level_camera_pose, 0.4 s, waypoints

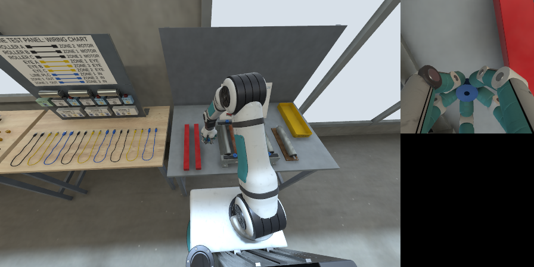R 60 806 545, 0 100 1, -38 -1 92, 21, tips 0 -18 146, 17 -5 146, 11 15 147, -12 15 147, -18 -6 147. Base. Camera 886, 0 80 60, 100 0 0
R515702386500600501462499592021t500500500i500500500m500500500r500500500l500500500 B500500500

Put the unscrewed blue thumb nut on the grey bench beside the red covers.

R515715386500600500476500597006t500511494i486503492m489488491r512486490l516505491
